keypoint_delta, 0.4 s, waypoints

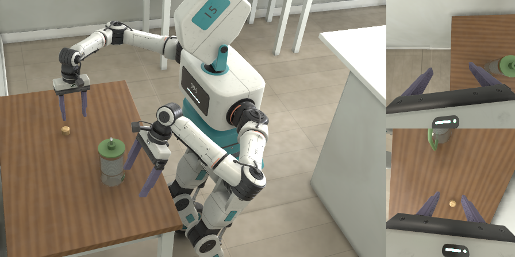R -366 1275 1471, 0 100 -9, -90 -3 -43, 70. L -86 1154 1039, -36 91 -19, -47 0 88, 116. Base. Camera 2244, 6 66 75, 100 -8 0

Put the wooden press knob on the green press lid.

R444600542486497542513504502 L500500500 B500500500
